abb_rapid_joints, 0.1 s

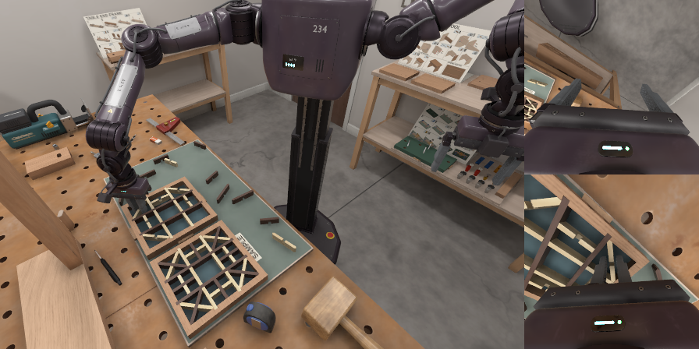R joints 85 48 -117 64 -60 10 -85, 540 -401 34, 0 1 -100, 27 -96 -1, 17. L joints 14 129 -19 125 -65 29 120, 329 433 291, 0 0 -100, 0 100 0, 110. Torso joints 879. Base. Camera 906 192 702, -67 -29 -68, -38 92 -2
T_ROB_R: MoveAbsJ [85.4,47.6,-117.4,64.4,-60.2,10.2,-85.3], vmax, fine, tool0;
T_ROB_R: g_MoveTo 17.2;
T_ROB_L: MoveAbsJ [13.6,128.8,-19.4,124.5,-64.9,29.0,119.7], vmax, fine, tool0;
T_ROB_L: g_MoveTo 110.0;
Set_torso [879.2];
Set_base [0.0,0.0,0.0];

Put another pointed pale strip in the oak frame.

T_ROB_R: MoveAbsJ [85.4,47.9,-117.3,64.7,-60.0,10.0,-85.3], vmax, fine, tool0;
T_ROB_R: g_MoveTo 22.3;
T_ROB_L: MoveAbsJ [13.7,128.9,-19.5,124.6,-64.9,29.1,119.7], vmax, fine, tool0;
Set_base [-0.1,0.0,0.0];
